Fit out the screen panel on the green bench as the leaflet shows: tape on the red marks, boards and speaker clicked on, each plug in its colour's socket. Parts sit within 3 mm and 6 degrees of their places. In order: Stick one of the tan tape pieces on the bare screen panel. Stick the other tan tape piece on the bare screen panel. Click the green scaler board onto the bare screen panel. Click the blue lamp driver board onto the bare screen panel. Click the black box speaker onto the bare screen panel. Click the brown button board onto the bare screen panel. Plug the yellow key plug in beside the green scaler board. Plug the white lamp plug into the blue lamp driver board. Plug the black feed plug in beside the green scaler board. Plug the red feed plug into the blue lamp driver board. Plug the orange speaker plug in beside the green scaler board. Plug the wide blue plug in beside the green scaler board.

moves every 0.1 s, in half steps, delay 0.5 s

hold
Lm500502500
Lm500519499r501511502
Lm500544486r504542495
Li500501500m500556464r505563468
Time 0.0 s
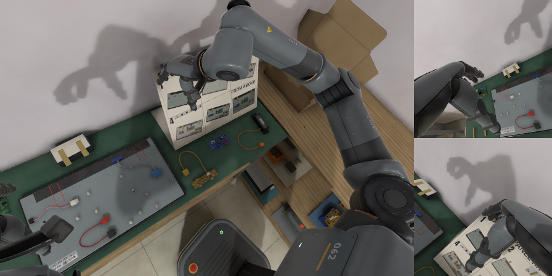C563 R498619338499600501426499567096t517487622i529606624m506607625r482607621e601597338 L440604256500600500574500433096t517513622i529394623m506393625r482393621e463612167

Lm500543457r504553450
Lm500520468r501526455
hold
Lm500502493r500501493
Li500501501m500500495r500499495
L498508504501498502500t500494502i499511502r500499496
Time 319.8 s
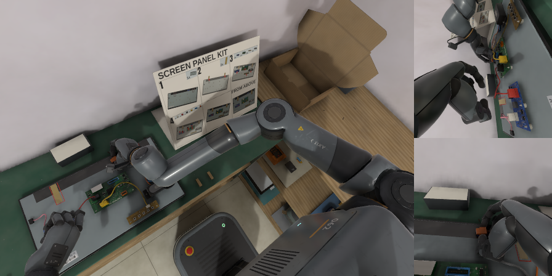C563 R451683309457588480468506595006t518531607i525563609m506544575r487541566e563613320 L430663259444566550448519416012t517474608i526433609m506457575r487460567e495633144

hold
Rt500501499i500498499
Rt500504498i500496498m500500497r500500498
Ri500495497r500500497
Rt500505498m500500497
Rm500500497r500500497
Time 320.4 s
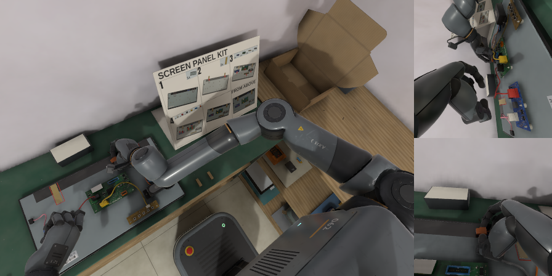C563 R451683309457588480468506595003t518532608i525560609m506544575r487541566e563613320 L430663259444566550448519417012t517474608i526433609m506457575r487460567e495633144

Rm500500497r500500497
Rm500500497
Rm500500497r500500497
hold
R500500503m500500497r500501497
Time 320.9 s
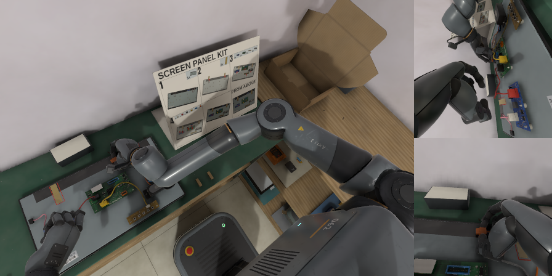C563 R451683309457588480468506595003t518532608i525559609m506544572r487541564e563613320 L430663259444566550448519416012t517474608i526433609m506457575r487460567e495633144

hold
Rm500500497r500501498
hold
hold
R501502502t500506498i500495498m500501499r500501499
Rt500507497
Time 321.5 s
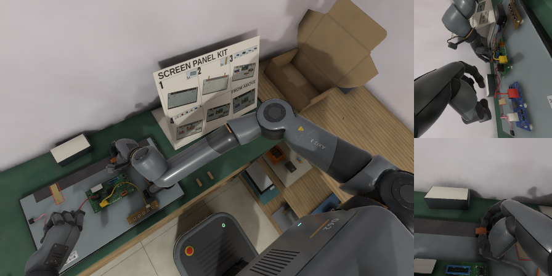C563 R451683309457588480468506595003t518532608i525559608m506544567r487541559e563613320 L430663259444566550448519417012t517474608i526433609m506457575r487460567e495633144

R501504502
hold
R501502502
R500496503
R500484503
R501472502
R505466493504492499500e505470512
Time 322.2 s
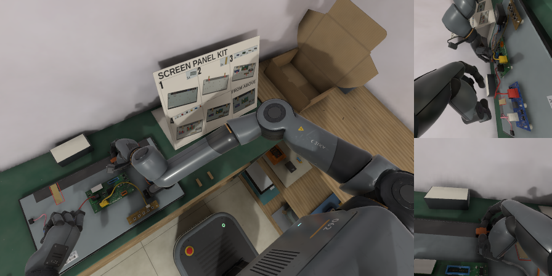C563 R451683309457588480468506595003t518532607i525559609m506545564r486543556e563613320 L430663259444566550448519417012t517474608i526433609m506457575r487460567e495633144

R508466488509484495500
R511470482513476491500
R516478479517472489500
R519482479518470487500
R519482479515470487500
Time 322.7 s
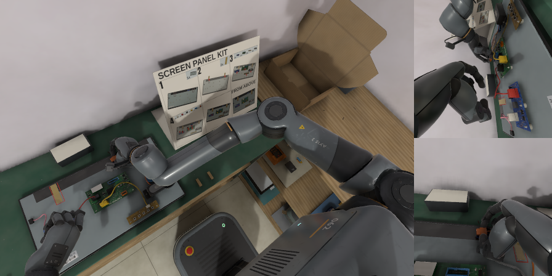C563 R451680309457588480468506594002t517533607i525559609m506545564r486543556e564609322 L430663259444566550448519417012t517474608i526433609m506457575r487460567e495633144

R517482480515470487500e502464506
R517484477518470487500e498458501
R517482477518470487500
R517482477517470489500
R516484479517470489500
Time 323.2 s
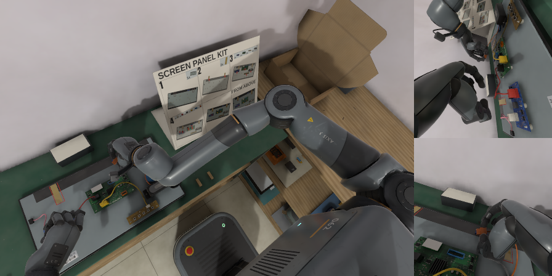C563 R456673305470594485446497584002t517533607i525559609m506545564r486543556e565601324 L430663259444566550448519417012t517474608i526433609m506457575r487460567e495633144

R516486479519470489500
R513488478522472492500
R512490477523474493500e491470489
R509494477525476495500e490472488
R506496479527476498500e484484485
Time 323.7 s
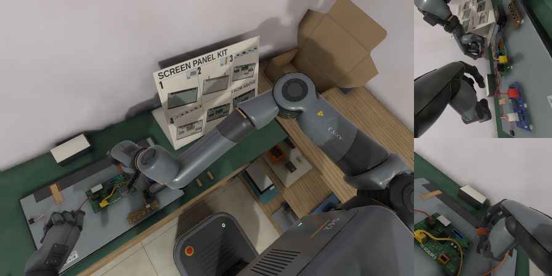C563 R461669299484599495424491564002t517533607i525559609m506545564r486543556e564591325 L430663259444566550448519417012t517474608i526433609m506457575r487460567e495633144

R503500482530478501500e486490486
R501504483531480505500e484492485
R501506483529482507500
R499506483531482508500
R497508484531482508500
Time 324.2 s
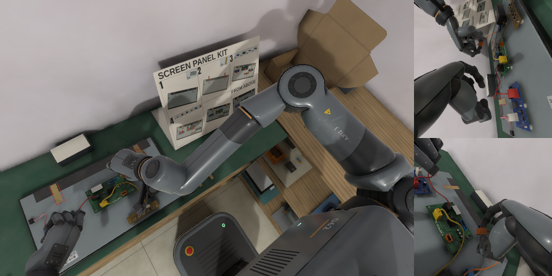C563 R464666294490598514410485540002t517533607i525559609m506545564r486543556e562584322 L430663259444566550448519416012t517474608i526433609m506457575r487460567e495633144

R498508486531484508500
R498508486533484508500
R498508486533484508500e477500473
R498510486531482508500e479506476
R498510486531482508500e491534492
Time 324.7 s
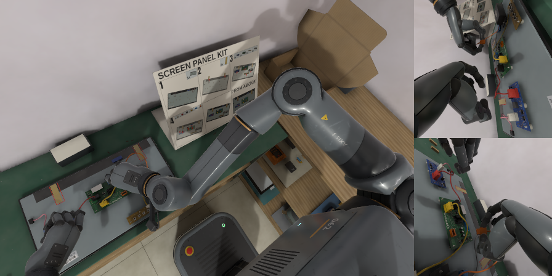C563 R464667290479590539406471516002t517533607i525559609m506545564r486543556e557584317 L430663259444566550448519416012t517474608i526433609m506457575r487460567e495633144

R500510487532482507500e501550507
R501510489531482508500e505554509
R500510487531482508500e504554505
R497512487531484508500e504552502
R497512490531484508500e506546500
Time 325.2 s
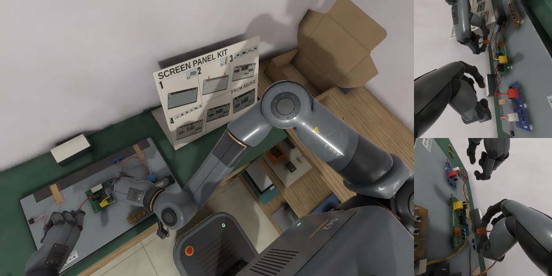C563 R463669286464572559408462491002t517533607i525559609m506545564r486543556e552587312 L430663259444566550448519416012t517474608i526433609m506457575r487460567e495633144

R499514493526484506500e504538499
R497518500517490504500e504530499
R495520504e506528500
R497512505e508520504
Re505508503
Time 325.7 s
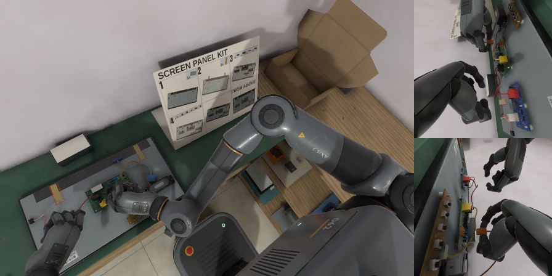C563 R462671283449549570414462465002t517533607i525559609m506545564r486543556e554601314 L430663259444566550448519416012t517474608i526433609m506457575r487460567e495633144

hold
hold
hold
hold
R499500498
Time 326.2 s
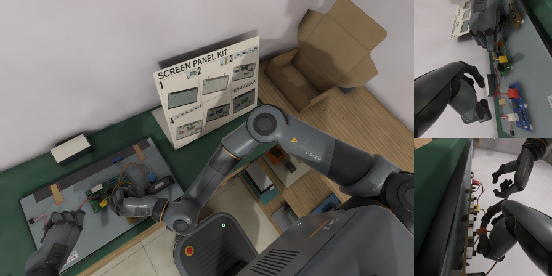C563 R461674283444541572418464456002t517533607i525559609m506545564r486543556e555607314 L430663259444566550448519416012t517474608i526433609m506457575r487460567e495633144

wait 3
R502504499497498503500t502508497i500492496
R504506499497496505500t502509497e512518508
R503508500
R503508500t502509496i499492496e508518504
R502506499e514522507
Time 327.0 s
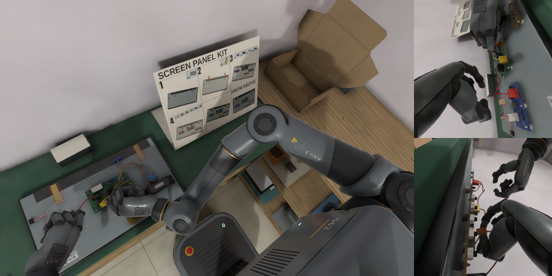C563 R461674283444541572418464456002t517533607i525559609m506545564r486543556e555607314 L430663259444566550448519416012t517474608i526433609m506457575r487460567e495633144

R500504500e512520505
hold
hold
R500502500
hold
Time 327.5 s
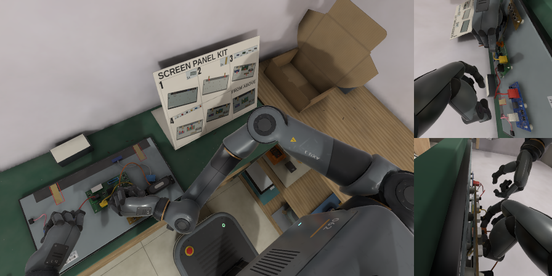C563 R461676283441540570419461455002t516534607i525558608m506545564r486543556e558612315 L430663259444566550448519416012t517474608i526433609m506457575r487460567e495633144

Rt503510496i499490495
Rt503513494i499488493
R503500500e510512505
R503502500500496500500i499487493e516516510
R503504500500494500500t504513494e513510510
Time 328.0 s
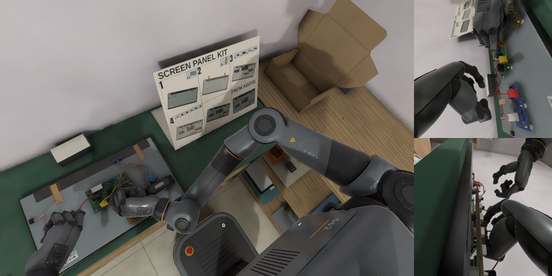C563 R461676283441540570419461455001t516534607i525559608m506545564r486543556e559613315 L430663259444566550448519417012t517474608i526433609m506457575r487460567e495633144

R501504502498502501500e506514500
R501504502498510501500
R501504502500504503500
R501506502500496503500
R501506502498496501500
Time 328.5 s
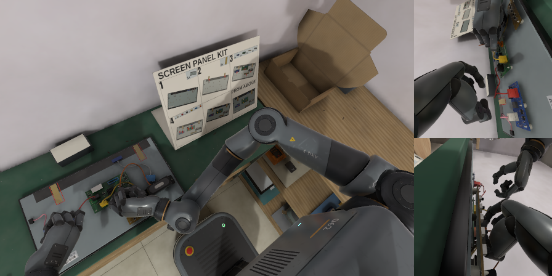C563 R462676283440540569420461454001t515535607i525558608m506545564r486543556e561616317 L430663259444566550448519416012t517474608i526433609m506457575r487460567e495633144

hold
hold
R501504502498496501500t505513494i499486492
R501504502497494505500t505514493i499485491
R501504502495502507500
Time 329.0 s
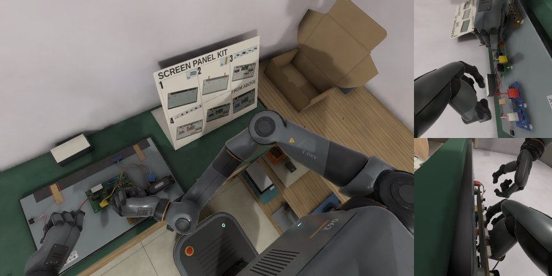C563 R462677283440540570420459456000t515535607i525559609m506545564r486543556e561618316 L430663259444566550448519416012t517474608i526433609m506457575r487460567e495633144

R503506500495510507500
R501506502497506505500
R501506502498498504500
R503506503498496501500
hold
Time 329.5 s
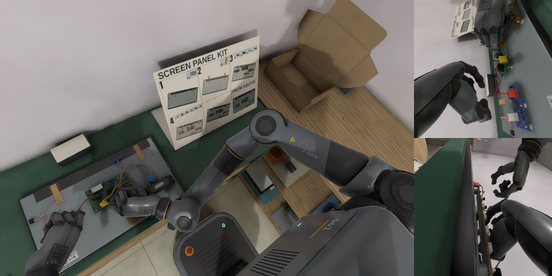C563 R462677283438540568422456455000t515535606i525558609m506545564r486543556e562619317 L430663259444566550448519417012t517474608i526433609m506457575r487460567e495633144

hold
R501506502500496500500t507515493i499484490
R500508503500492500500
R500508500500502500500
R500510500500512500500
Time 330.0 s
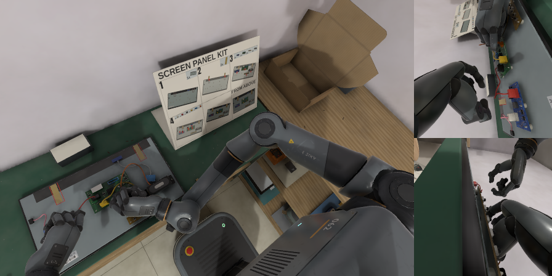C563 R462677283438540568423452458000t515536606i525559608m506545564r486543556e562620316 L430663259444566550448519417012t517474608i526433609m506457575r487460567e495633144

R500510500502506499500
R500510500502496499500
Re497492500
hold
hold
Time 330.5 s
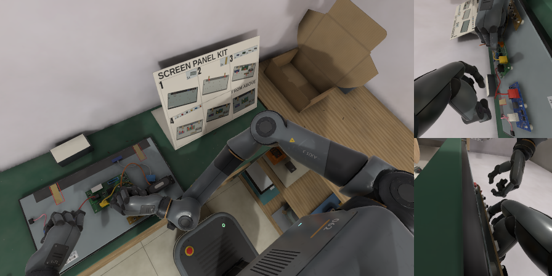C563 R462677283438539568423451458000t515536606i525559608m506545564r486543556e562621316 L430663259444566550448519417012t517474608i526433609m506457575r487460567e495633144

hold
hold
R498510504500494497500i499483489
hold
R498512504502502496500t506516492i499483490
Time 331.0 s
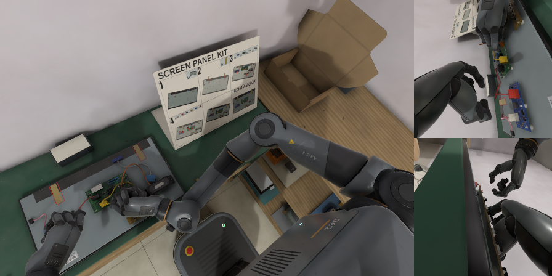C563 R462678283438539568423452458000t515536606i525559608m506545564r486543556e562620316 L430663259444566550448519417012t517474608i526433609m506457575r487460567e495633144

R500514503503512497500
R500514503503506497500
R500512503500496497500
hold
hold
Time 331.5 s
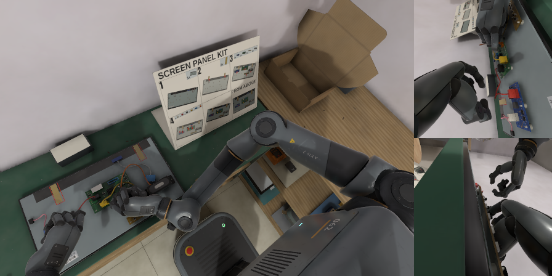C563 R462678283438540567423454456000t514536606i525559608m506545564r486543556e562619316 L430663259444566550448519417012t517474608i526433609m506457575r487460567e495633144

R498510504
hold
hold
R498504504503500495500t507513495i499485491m500500501r500500501
R498498504506500492500t505505498i499492495m500499505r500498504
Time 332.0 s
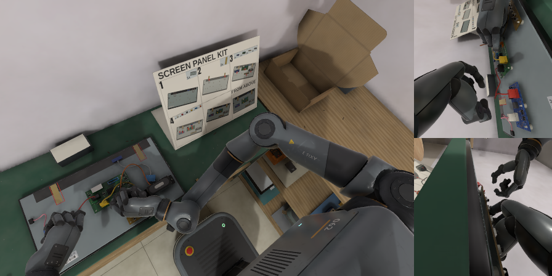C563 R462678283439540568422455457000t513537605i525559609m506545564r486543556e562620316 L430663259444566550448519417012t517474608i526433609m506457575r487460567e495633144

R497496503505500493500t504496501i500501499m500498508r500498508
R498496504505500496500t504493502i500504500m500500506r500500507
R500496503t504493502i500505501m500500506r500500506
R498496501499500498500t503494502i500504501m500500504r500499504
R500492500490500495500t502496501
R500486500482500489500t502497501i500500499m500500502e506478516
R498484501477498483500t501499500i500499500e507468520
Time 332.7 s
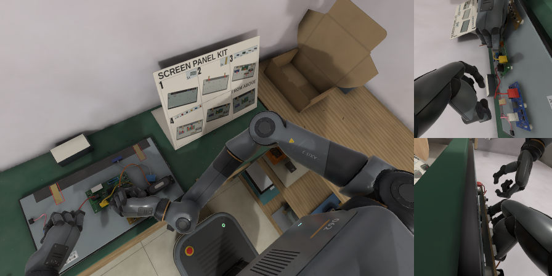C563 R461678283441541570420460456001t514534606i525560608m506543570r487541562e561618316 L430663259444566550448519416012t517474608i526433609m506457575r487460567e495633144

R500484500475498480500t499501500
R502486499472496476500t499502499
R503490500474494475500
R501492502475494474500
R500494500474494472500e502458512
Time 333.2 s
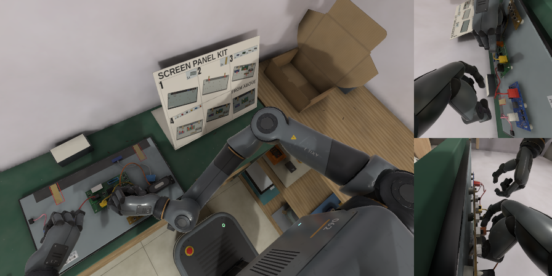C563 R461676283444550566417462459010t519527608i525564609m506544575r487540567e563614319 L430663259444566550448519417012t517474608i526433609m506457575r487460567e495633144

R499494498474496475500
R501494502474496475500
R501494502475494474500
R501494502476494475500
R500496500482496481500
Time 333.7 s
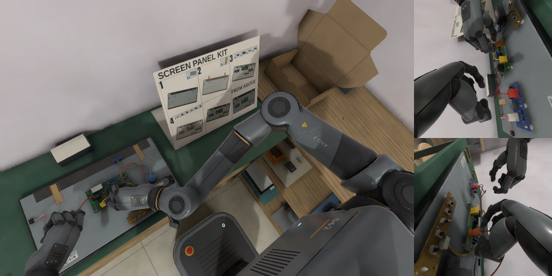C563 R462674283457576549411473463008t518529607i525563609m506544575r487540567e566605324 L430663259444566550448519417012t517474608i526433609m506457575r487460567e495633144

R500496500487498488500
R500498500492500494500
R498498501497500497500
R500500500
hold
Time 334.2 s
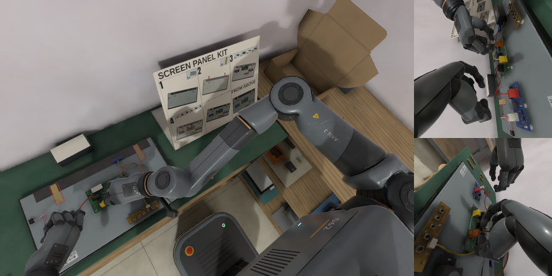C563 R463673282475593528408487463008t518529607i525563609m506544575r487540567e565594325 L430663259444566550448519416012t517474608i526433609m506457575r487460567e495633144

hold
hold
R500502503t499504500i499495500
R498504507498500501500
Ri500495499
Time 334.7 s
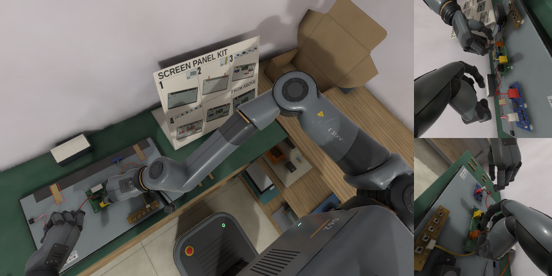C563 R463673282480595523408489463008t518529607i525563609m506544575r487540567e564591324 L430663259444566550448519416012t517474608i526433609m506457575r487460567e495633144

R500504503t500502500i500496499
Rt501502500i500498500
Rt500503500
Rt500501500
Rt500501499i500497499m500500499r500500499
Rt500501500i500499500m500500499
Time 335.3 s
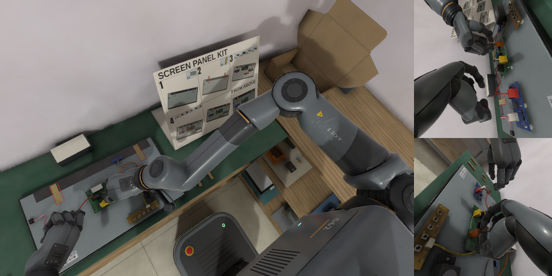C563 R463674283479595523408489463001t517533607i525557609m506544575r487540567e564593325 L430663259444566550448519416012t517474608i526433609m506457575r487460567e495633144

Ri500498499
Rt501504499i500497498m500500497r500500498
Rt500501500i500501500m500500501r500500501
Ri500502501r500500501
Rm500500502
hold
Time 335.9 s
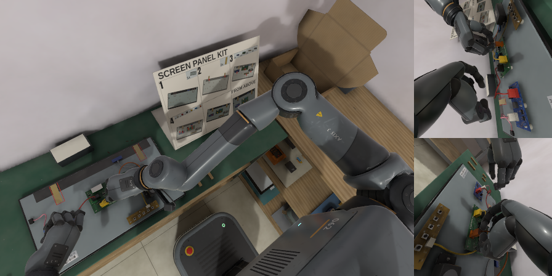C563 R463674283479595523408489463000t517535607i525555609m506544574r487540566e564593325 L430663259444566550448519416012t517474608i526433609m506457575r487460567e495633144

hold
hold
hold
hold
hold
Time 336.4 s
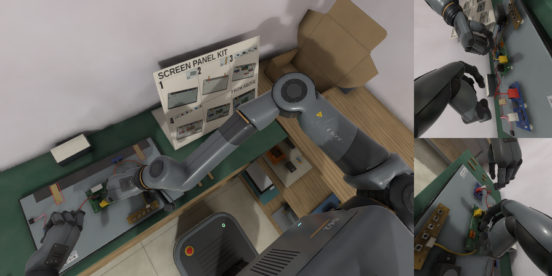C563 R463674283479595523408489463000t517537607i525556609m506544575r487540567e564593325 L430663259444566550448519416012t517474608i526433609m506457575r487460567e495633144

hold
hold
hold
hold
hold
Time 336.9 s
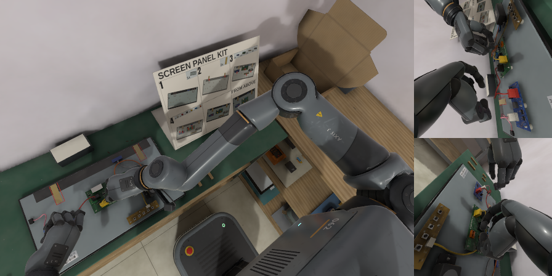C563 R463674283479595523408489463000t517536607i525556609m506544575r487540567e564593325 L430663259444566550448519416012t517474608i526433609m506457575r487460567e495633144

hold
hold
R498498501492496496500t500495500i501505500
R497494505484494493500t500490500i501510500e497470497
R495490510477492491500
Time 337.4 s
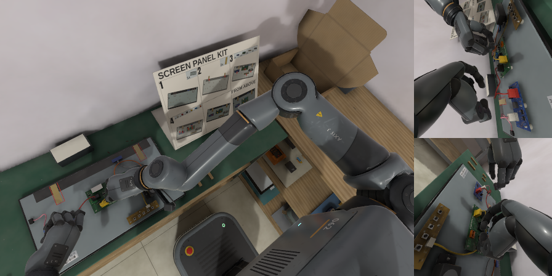C563 R463674283479595523408489463000t517536607i525556609m506544575r487540567e564593325 L430663259444566550448519416012t517474608i526433609m506457575r487460567e495633144

R493490511472490489500
R493490511470490489500
R492494512468490490500
R489498515468492490500e449446431
R489500515470492489500e455482441
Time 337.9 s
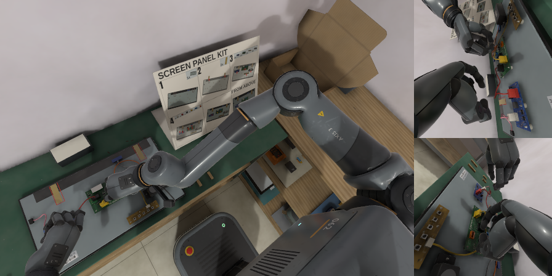C563 R462674283482597514409489461006t517530607i525563609m506544575r487540567e564587324 L430663259444566550448519416012t517474608i526433609m506457575r487460567e495633144

R492504512470490489500e469520466
R496508511470490489500e478546487
R498506510477492491500e487546498
R500504506485494495500e494536502
hold
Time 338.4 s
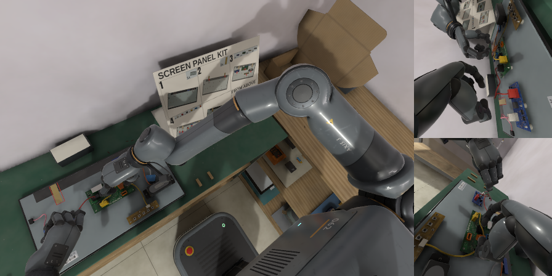C563 R460672286492599485411487457012t517527607i526566609m506544575r487540567e553574310 L430663259444566550448519416012t517474608i526433609m506457575r487460567e495633144

R500502500499500498500
hold
hold
R500512500492498499500e500530506
R498524501486496496500e501558507
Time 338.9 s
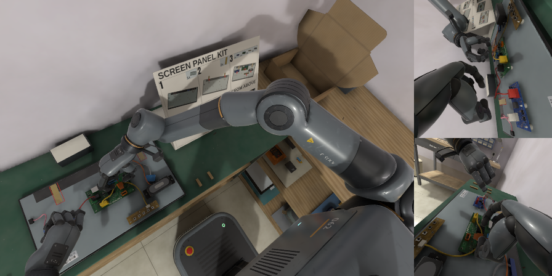C563 R459673287502594465413485453012t517527607i526566609m506544575r487540567e550583308 L430663259444566550448519416012t517474608i526433609m506457575r487460567e495633144

R500524503486496496500e498560504
R500516503489496496500e502546499
R502510499493498498500e500534503
R502506499496498498500
hold
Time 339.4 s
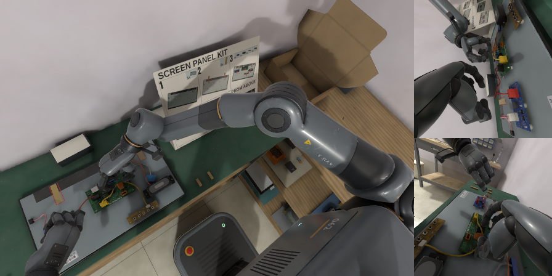C563 R459675287504592461413484453012t517527607i526566609m506544575r487540567e550590309 L430663259444566550448519417012t517474608i526433609m506457575r487460567e495633144

hold
R500502500
hold
hold
hold
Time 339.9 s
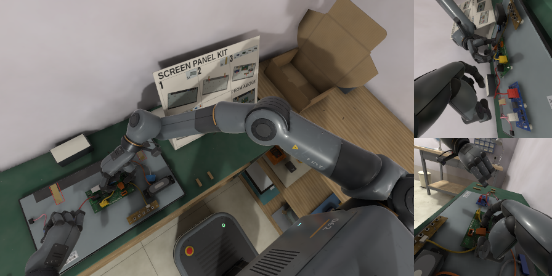C563 R459679287508589455414483451012t517527607i526566609m506544575r487540567e550598309 L430663259444566550448519416012t517474608i526433609m506457575r487460567e495633144

hold
hold
R500502500500492503500
R499504498500484506500e501542492
R499504498500488506500
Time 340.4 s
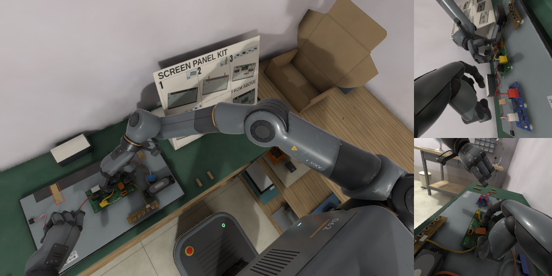C563 R459679287508589455414483451012t517527607i526566609m506544575r487540567e550598309 L430663259444566550448519416012t517474608i526433609m506457575r487460567e495633144

hold
Rt499500501
hold
hold
hold
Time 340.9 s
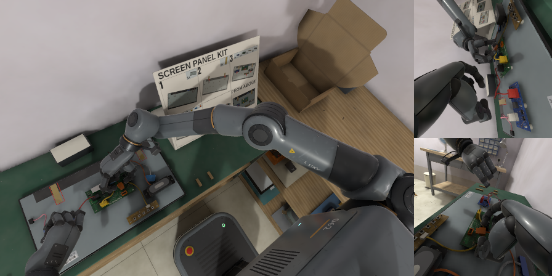C563 R459679287509589455418481446012t518526607i526566609m506544575r487540567e550603308 L430663259444566550448519416012t517474608i526433609m506457575r487460567e495633144

hold
Rt499501501
hold
hold
hold
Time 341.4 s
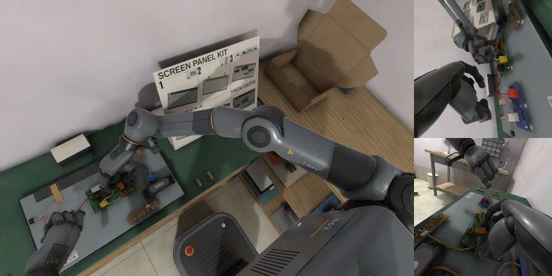C563 R459679287508589455419480445012t518526607i526566609m506544575r487540567e550603308 L430663259444566550448519417012t517474608i526433609m506457575r487460567e495633144

hold
Rt501500500i500499500
Ri500495500
hold
Ri500495500
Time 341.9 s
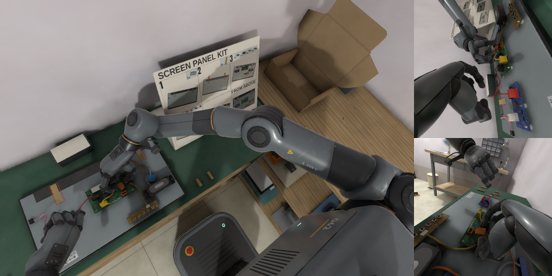C563 R459679287508589455419480445012t516527608i526566609m506544575r487540567e550603308 L430663259444566550448519416012t517474608i526433609m506457575r487460567e495633144

Ri499495500
Ri499495500
Ri499495500
Ri499495500
Rt501503499i500498499
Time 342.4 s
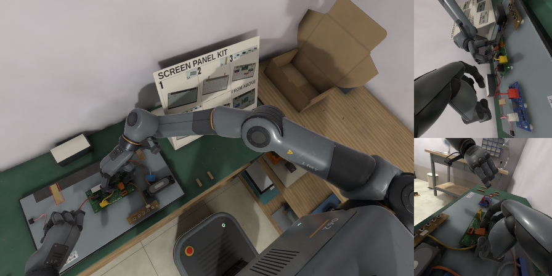C563 R459679287508589455419480445010t517526608i525562609m506544575r487540567e550604308 L430663259444566550448519416012t517474608i526433609m506457575r487460567e495633144

Rt501506498i500496497m500500497r500500498
Rt501507498i500496497r500500497
Rm500500497
Ri500495498m500500497r500500497
Rm500500497r500500497
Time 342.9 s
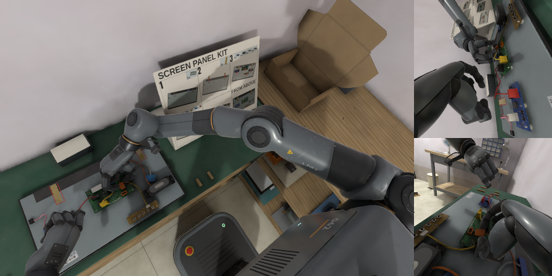C563 R459679287508589455419480445007t517526608i525557610m506544575r487540567e550603308 L430663259444566550448519416012t517474608i526433609m506457575r487460567e495633144

Rt500503499i499496498m500500497
Rm500500497r500501498
hold
Rr500501499
hold
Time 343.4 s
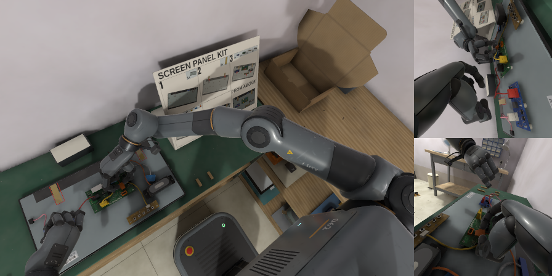C563 R459679287508589455419480445004t517530607i525557609m506544571r487540563e550604308 L430663259444566550448519416012t517474608i526433609m506457575r487460567e495633144

hold
R501490502
R502482499502504499500e506478516
R505486493506512495500e515462527
R509494489509520492500e516452531
R510496487511526491500t501503499i500495498e520448530
